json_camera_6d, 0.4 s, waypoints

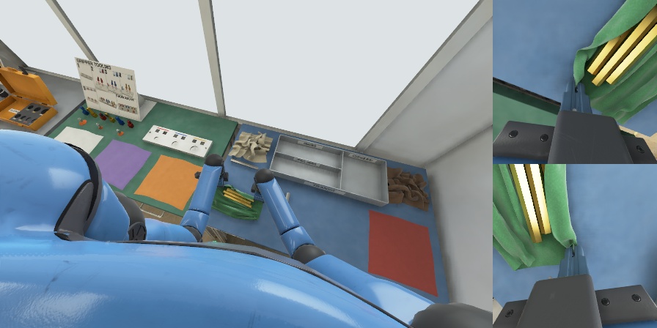R 69 168 913, 0 51 86, 32 -81 49, 2. L -130 107 953, 0 51 86, -5 86 -51, 2. Base. Camera 896, 0 -51 -86
{"right": {"position": [0.069, 0.168, 0.913], "rotation": [-0.948, -0.273, 0.161, 0.317, -0.815, 0.485], "gripper": 0.002}, "left": {"position": [-0.130, 0.107, 0.953], "rotation": [0.999, 0.040, -0.029, -0.049, 0.860, -0.507], "gripper": 0.002}, "base": [0.000, 0.000, 0.000]}

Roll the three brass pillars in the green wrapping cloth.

{"right": {"position": [0.073, 0.157, 0.919], "rotation": [-0.948, -0.273, 0.163, 0.318, -0.816, 0.483], "gripper": 0.000}, "left": {"position": [-0.127, 0.095, 0.958], "rotation": [0.991, 0.110, -0.070, -0.130, 0.853, -0.505], "gripper": 0.000}, "base": [0.000, 0.000, 0.000]}
